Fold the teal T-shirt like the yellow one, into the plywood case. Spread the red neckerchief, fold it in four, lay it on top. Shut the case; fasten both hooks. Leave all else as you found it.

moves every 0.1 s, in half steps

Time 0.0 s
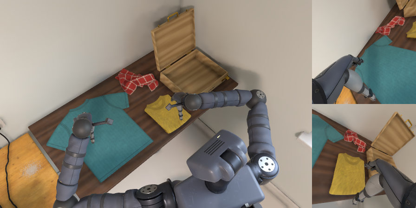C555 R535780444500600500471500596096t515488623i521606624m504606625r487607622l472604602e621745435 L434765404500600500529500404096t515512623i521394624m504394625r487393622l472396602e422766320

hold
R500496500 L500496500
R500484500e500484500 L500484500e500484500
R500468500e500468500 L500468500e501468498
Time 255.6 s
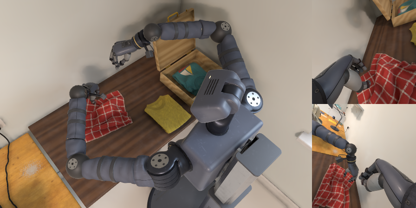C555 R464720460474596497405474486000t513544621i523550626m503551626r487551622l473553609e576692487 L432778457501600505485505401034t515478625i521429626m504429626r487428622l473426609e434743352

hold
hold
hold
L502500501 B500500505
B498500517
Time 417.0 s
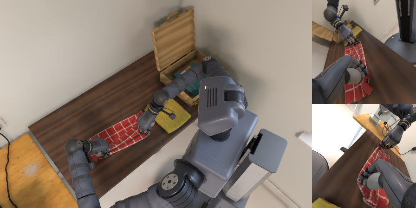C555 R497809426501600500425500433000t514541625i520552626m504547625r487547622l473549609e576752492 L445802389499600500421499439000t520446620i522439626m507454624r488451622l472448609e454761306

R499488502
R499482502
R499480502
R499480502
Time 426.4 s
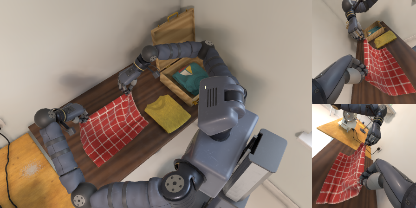C555 R473754449490599494413489452000t514541625i520552626m504547625r487547622l473549609e567730497 L426754408506599510445511418000t520446620i522439626m507454624r488451622l472448609e444740324

R478528524501504498500 L480526522497496500500
R481526523501504498500 L481526523
R482524522 L482524522499496502500
R481524521503502500500 L484524520499496502500
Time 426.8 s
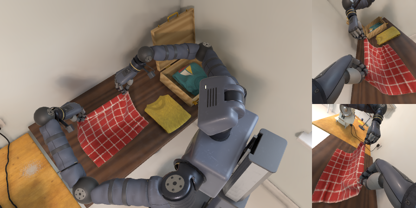C555 R468760454491599495412490454000t514541625i520552626m504547625r487547622l473549609e566732496 L422760413505600508447510416000t520446620i522439626m507454624r488451622l472448609e444741329

R482522519503504500500 L482522519499496502500
R485520519 L483522517
R486520517500504500500 L486520517499498502500
R487518515 L489518516499496502500
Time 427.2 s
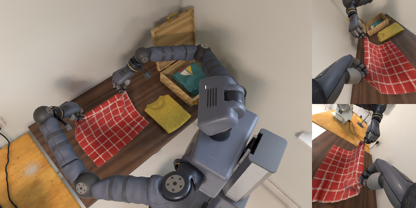C555 R465764458492600496411491456000t514541625i520552626m504547625r487547622l473549609e564734495 L418764417505600507448509415000t520446620i522439626m507454624r488451622l472448609e445741334

R488516514501502498500 L488516514
R490512510501502498500 L489512512
R494508505 L493506507
R498502503
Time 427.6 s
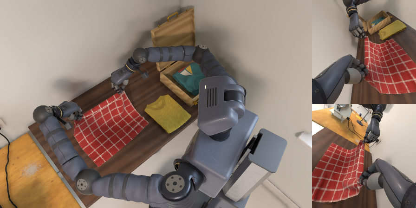C555 R463767460492600497410492457000t514541625i520552626m504547625r487547622l473549609e563735495 L416767419504600507449508414000t520446620i522439626m507454624r488451622l472448609e445741337

hold
hold
hold
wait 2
R504506498 L502506497
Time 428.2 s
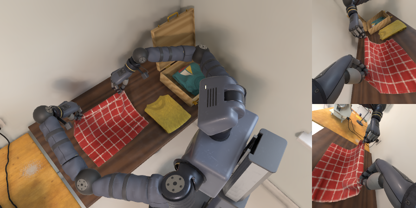C555 R463767460492600497410492457000t514541625i520552626m504547625r487547622l473549609e563735495 L416767419504600507449509414000t520446620i522439626m507454624r488451622l472448609e445741337

R505512496 L506512495
R505516496 L508514491
R505518496 L507514490
R507518493 L510516490
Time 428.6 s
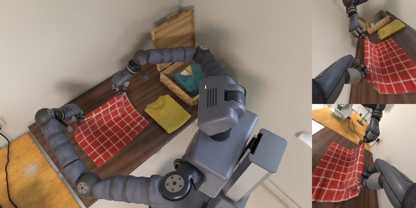C555 R464770460492600497410492457000t514541625i520552626m504547625r487547622l473549609e564736495 L417770417504600507449508414000t520446620i522439626m507454624r488451622l472448609e446743334

R508516491 L512516489
R510516490 L513518485
R512516486 L514516483
R513516485 L514516483
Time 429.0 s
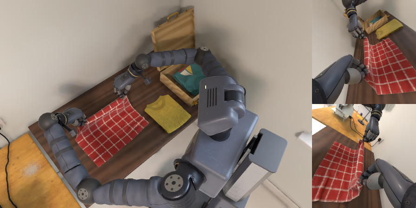C555 R466774457492600497410492457000t514541625i520552626m504547625r487547622l473549609e566738495 L420773414504600507449508414000t520446620i522439626m507454624r488451622l472448609e446747329

R516516484 L515516481
R517516483 L518516481
R518516481e512500504 L519516479e501508467
R519516479 L519516479e504510466
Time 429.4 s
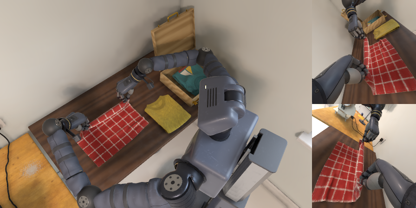C555 R470777453492600497410492457000t514541625i520552626m504547625r487547622l473549609e568739495 L424777410504600507449508414000t520446620i522439626m507454624r488451622l472448609e447750323

R518516478 L519516479
R516518480 L519518479
R517520483 L518520481
R517522483 L518522481
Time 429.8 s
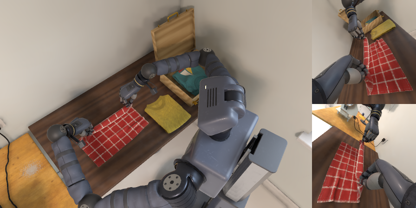C555 R473781449492600497410492457000t514541625i520552626m504547625r487547622l473549609e571741495 L428781406504600508449509414000t520446620i522439626m507454624r488451622l472448609e448753317

R517522483 L516522480
R515522481 L516522480
R515522481 L518522481
R516522484 L517522483
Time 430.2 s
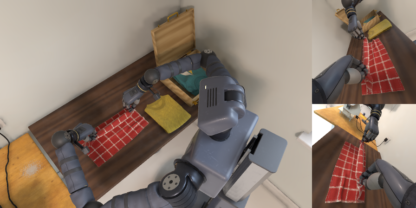C555 R477786445492600497410491457000t514541625i520552626m504547625r487547622l473549609e573743495 L432786401504600507449508414000t520446620i522439626m507454624r488451622l472448609e451756311

R516522484 L515522481
R513520485 L517522483
R513520485 L517520483
R515520486 L514522483
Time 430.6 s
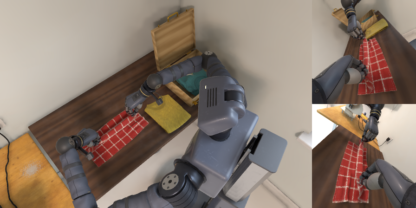C555 R480791442492600497410492457000t514541625i520552626m504547625r487547622l473549609e574745494 L436791397504600507449508414000t520446620i522439626m507454624r488451622l472448609e453759306

R514520488 L513520485
R512520486 L515520486
R512520486 L514518488
R511518488 L512518486
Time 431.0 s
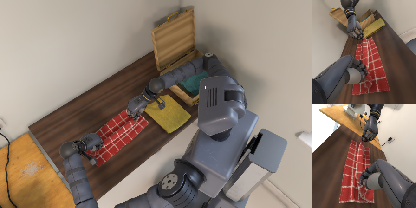C555 R483796439492600497410492457000t514541625i520552626m504547625r487547622l473549609e576748494 L439795394504600507449508414000t520446620i522439626m507454624r488451622l472448609e455760302

R510518490 L511518488
R508516491 L510518490
R508514491 L510516490
R507512493 L508514491
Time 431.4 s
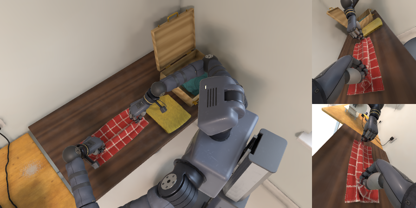C555 R485799437492600497410492457000t514541625i520552626m504547625r487547622l473549609e577750493 L441799392504600507449509414000t520446620i522439626m507454624r488451622l472448609e457762298

R507512493 L507510493
L503506495
hold
L500500500
hold
